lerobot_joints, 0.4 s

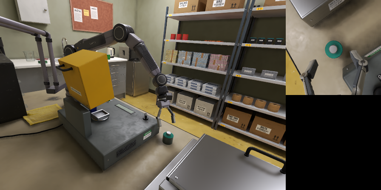R joints 27 66 74 136 -24 75, 526 -329 90, 21 -42 -89, -90 -45 0, 68. Camera 383 -883 436, 4 93 -36, 100 -2 6
{"j1.pos": 26.9, "j2.pos": 65.7, "j3.pos": 74.2, "j4.pos": 135.7, "j5.pos": -23.6, "j6.pos": 75.1, "grip.pos": 74}

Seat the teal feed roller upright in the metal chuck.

{"j1.pos": 27.5, "j2.pos": 69.0, "j3.pos": 70.9, "j4.pos": 136.0, "j5.pos": -23.4, "j6.pos": 74.5, "grip.pos": 74}
